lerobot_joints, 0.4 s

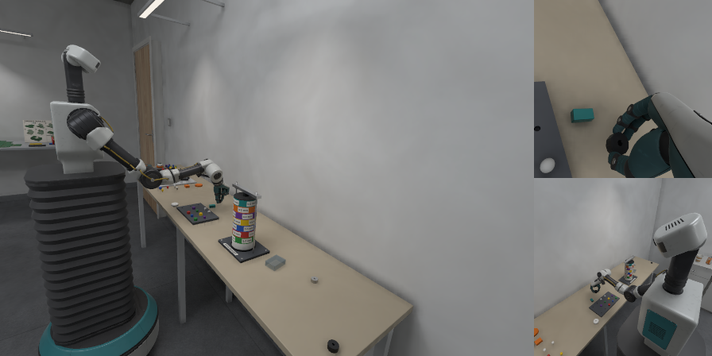R joints 39 0 64 24 -74 -41, 620 -165 69, 0 0 -100, 77 64 0, 21, tips 15 28 124, 24 64 125, 6 64 125, -9 40 58, -21 40 53. Torso joints 405. Base. Camera -40 -1459 609, 59 76 -26, 80 -60 7
{"j1.pos": 38.5, "j2.pos": 0.5, "j3.pos": 64.3, "j4.pos": 24.0, "j5.pos": -73.5, "j6.pos": -41.0, "grip.pos": 22, "thumb_x.pos": 15.2, "thumb_y.pos": 28.1, "thumb_z.pos": 124.0, "index_x.pos": 24.3, "index_y.pos": 63.8, "index_z.pos": 125.4, "middle_x.pos": 6.5, "middle_y.pos": 64.2, "middle_z.pos": 125.1, "ring_x.pos": -9.5, "ring_y.pos": 40.5, "ring_z.pos": 58.0, "little_x.pos": -21.3, "little_y.pos": 40.3, "little_z.pos": 52.8, "t1.pos": 404.6, "forward.pos": 0.0, "left.pos": 0.0, "turn_left.pos": 0.0}

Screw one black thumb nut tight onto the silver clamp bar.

{"j1.pos": 38.1, "j2.pos": 9.8, "j3.pos": 77.6, "j4.pos": 32.4, "j5.pos": -86.4, "j6.pos": -37.5, "grip.pos": 7, "thumb_x.pos": 17.2, "thumb_y.pos": 49.7, "thumb_z.pos": 116.9, "index_x.pos": 22.2, "index_y.pos": 52.8, "index_z.pos": 121.5, "middle_x.pos": 5.9, "middle_y.pos": 54.2, "middle_z.pos": 121.1, "ring_x.pos": -10.0, "ring_y.pos": 41.3, "ring_z.pos": 56.7, "little_x.pos": -21.4, "little_y.pos": 41.6, "little_z.pos": 51.2, "t1.pos": 404.6, "forward.pos": -0.2, "left.pos": 0.0, "turn_left.pos": 0.0}
